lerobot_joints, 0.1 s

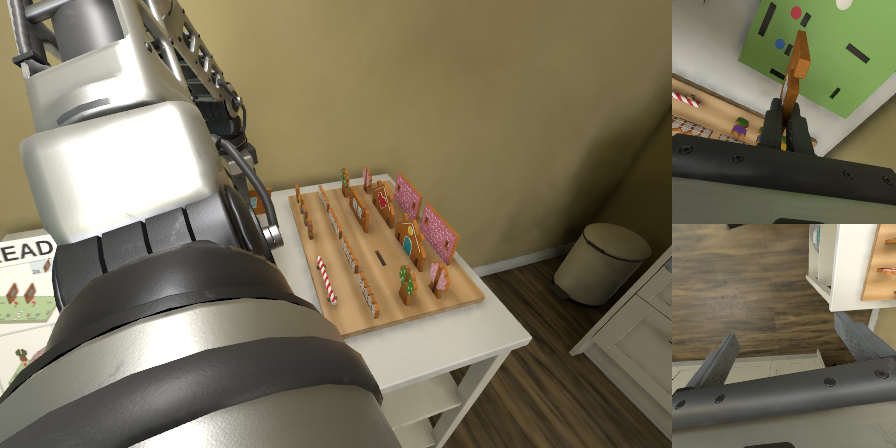R joints 115 5 -89 81 114 -97 77, 401 46 348, 0 0 -100, 0 100 0, 110. L joints 7 129 -76 92 -25 39 127, 135 660 149, 4 4 -100, -15 99 4, 7. Torso joints 404. Base. Head 64 39. Camera 77 77 518, 34 70 -63, 90 -44 0
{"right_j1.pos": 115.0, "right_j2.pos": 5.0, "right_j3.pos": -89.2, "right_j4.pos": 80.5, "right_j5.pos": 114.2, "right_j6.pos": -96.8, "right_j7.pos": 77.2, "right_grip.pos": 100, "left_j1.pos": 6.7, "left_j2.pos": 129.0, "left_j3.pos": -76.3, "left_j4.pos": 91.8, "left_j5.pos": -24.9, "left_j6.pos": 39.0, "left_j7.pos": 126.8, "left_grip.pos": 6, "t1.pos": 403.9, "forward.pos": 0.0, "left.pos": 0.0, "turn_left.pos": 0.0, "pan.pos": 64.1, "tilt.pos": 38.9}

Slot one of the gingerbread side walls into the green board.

{"right_j1.pos": 115.0, "right_j2.pos": 5.0, "right_j3.pos": -89.2, "right_j4.pos": 80.6, "right_j5.pos": 114.2, "right_j6.pos": -96.8, "right_j7.pos": 77.2, "right_grip.pos": 100, "left_j1.pos": 8.9, "left_j2.pos": 128.8, "left_j3.pos": -81.4, "left_j4.pos": 89.8, "left_j5.pos": -20.8, "left_j6.pos": 37.8, "left_j7.pos": 129.2, "left_grip.pos": 0, "t1.pos": 403.9, "forward.pos": -0.1, "left.pos": 0.0, "turn_left.pos": 0.0, "pan.pos": 64.0, "tilt.pos": 38.9}
